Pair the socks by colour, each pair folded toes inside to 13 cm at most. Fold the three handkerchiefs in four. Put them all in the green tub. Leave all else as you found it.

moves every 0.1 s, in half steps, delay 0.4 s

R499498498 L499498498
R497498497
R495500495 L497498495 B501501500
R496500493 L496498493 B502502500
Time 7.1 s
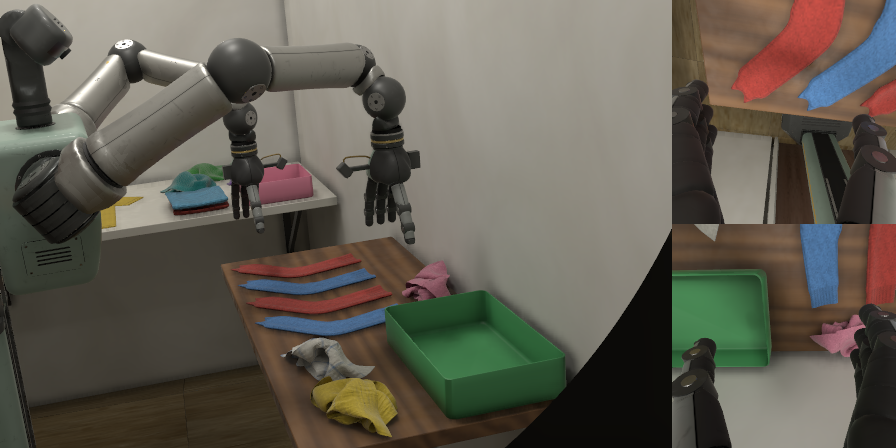C516 R513619655499600499470500595126t500425645i523574647m500574647r477574647e456538606 L438638756500600500530500404126t500576645i523426647m500426647r477426647e374545786

R496498491 L496498491 B502504500
R497498489 L497500489 B503505500
R494498484 L493498486 B504506500
R492498481 L494498484 B504506500
R493500480 L495498480 B505507500
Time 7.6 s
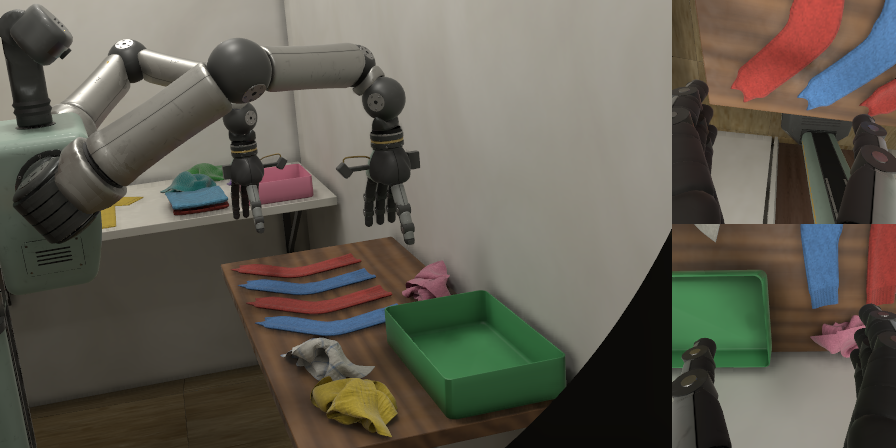C516 R513620654499600499470500595126t500425645i523574647m500574647r477574647e457537606 L438638756499600500530500404126t500576645i523426647m500426647r477426647e375545787

R493498480 L491498477 B506509500
R491498477 L492498475 B506510500
R491500477 L491500477 B506510500
R491500473 L490498475 B507511500
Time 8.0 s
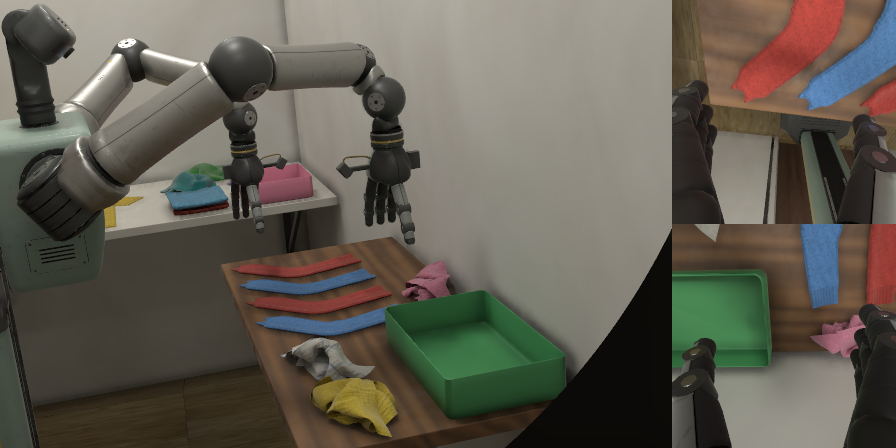C516 R513619654500600499469500595126t500425645i523574647m500574647r477574647e458537605 L438638756499600500530500404126t500576645i523426647m500426647r477426647e376545790

R489498470 L491498471 B508512500
R490498468 L492498469 B509512500
R490500468 L491500471 B509513500
R490500468 L490498468 B509513500
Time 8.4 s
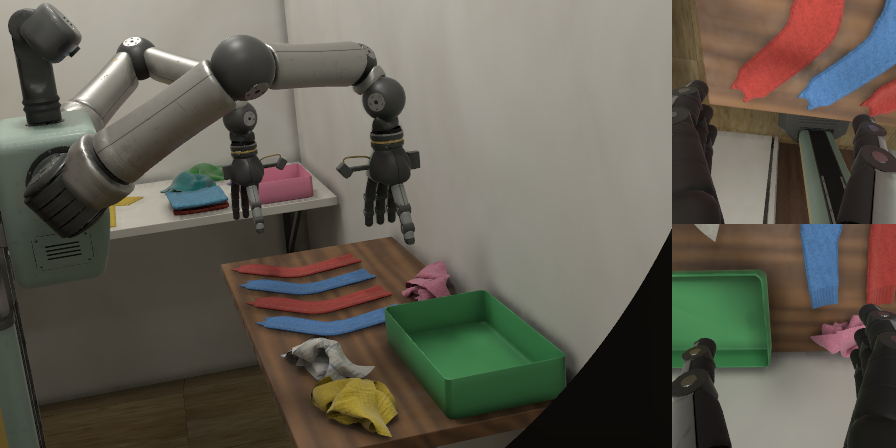C516 R513619655500600499469500595126t500425645i523574647m500574647r477574647e459536605 L438638756499600500530500405126t500576645i523426647m500426647r477426647e379544794

R490498468 L490498468 B509514500
R488498468 L488498468 B509514501
R488498466 L490498466 B509514500
R490498466 L490500466 B509514500
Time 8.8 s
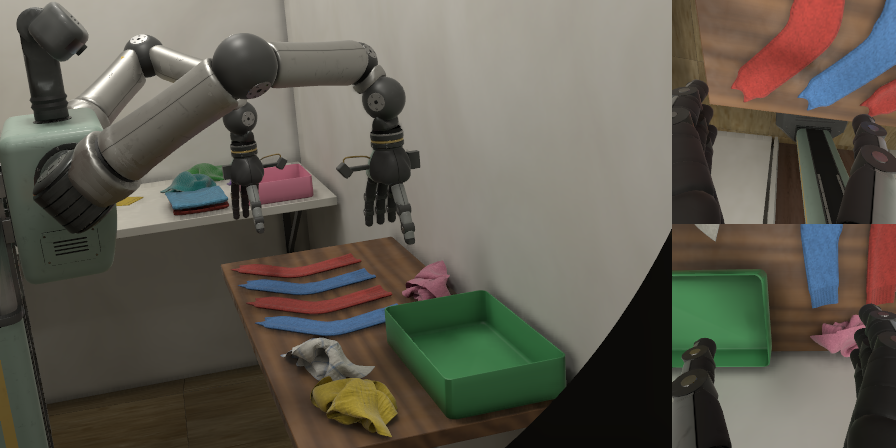C516 R513620654500600500469500595126t500425645i523574647m500574647r477574647e460536604 L438638756500600500530500404126t500576645i523426647m500426647r477426647e383544799

R489500464 L488500466e516490486 B509514500
R488500466 L488498468 B509514500
R488498468e491496479 L490498468 B509514500
R490498468 L490498468 B509514500
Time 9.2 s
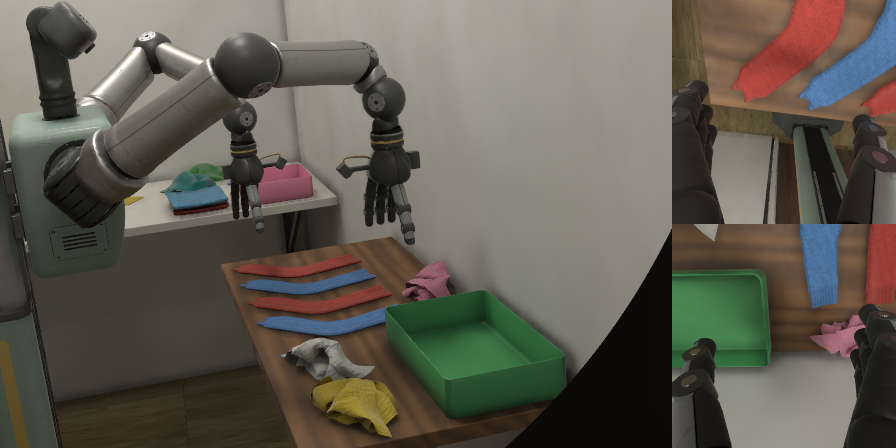C516 R513619655500600500469500595126t500425645i523574647m500574647r477574647e460536604 L438638756500600500530500404126t500576645i523426647m500426647r477426647e388543804

R489498470 L489498470 B509513500
R489498470 L489498470 B509513500
R491498471 L491500471 B508512500
R491498473 L491500471 B507511500
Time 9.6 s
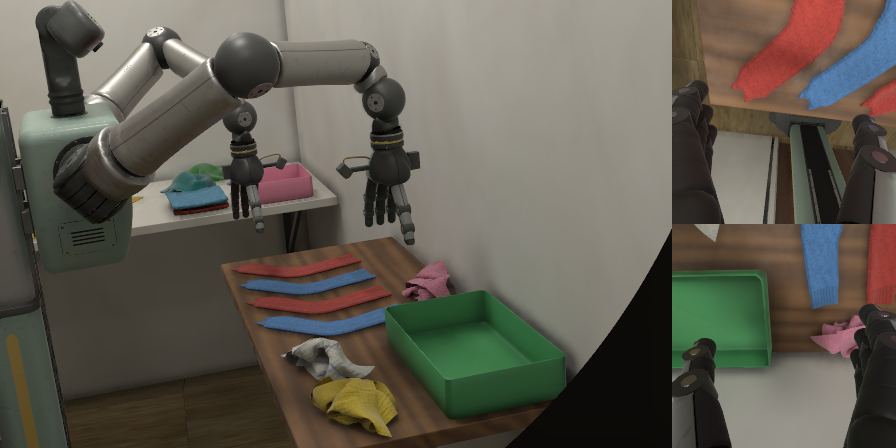C516 R513620655500600500469500595126t500425645i523574647m500574647r477574647e460535605 L438638756500600500530500404126t500576645i523426647m500426647r477426647e392541808

R490498475 L490498475 B507511500
R490498477 L490498477 B507510500
R491498479 L493498480 B506509500
R492498481 L494500482 B506508500
